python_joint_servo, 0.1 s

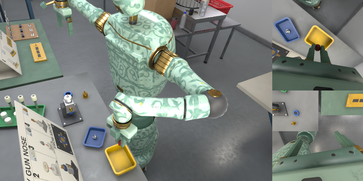R joints 154 75 -101 132 -106 141 -173, 298 -310 314, 0 1 -100, 0 -100 -1, 110. L joints 132 71 -123 122 127 -98 87, 416 338 132, 0 -1 -100, -17 99 -1, 19. Torso joints 266. Base. Camera 719 691 821, -53 -53 -66, -75 65 9
right.servo_j([2.680, 1.310, -1.762, 2.301, -1.858, 2.469, -3.011])
right.gripper.move(0.110)
left.servo_j([2.308, 1.241, -2.153, 2.124, 2.217, -1.718, 1.520])
left.gripper.move(0.019)
torso.move(0.266)
base.move(0.000, 0.000, 0.000)

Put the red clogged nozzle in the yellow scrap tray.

right.servo_j([2.680, 1.310, -1.763, 2.302, -1.859, 2.470, -3.012])
left.servo_j([2.202, 1.264, -2.137, 2.121, 2.105, -1.660, 1.402])
left.gripper.move(0.000)
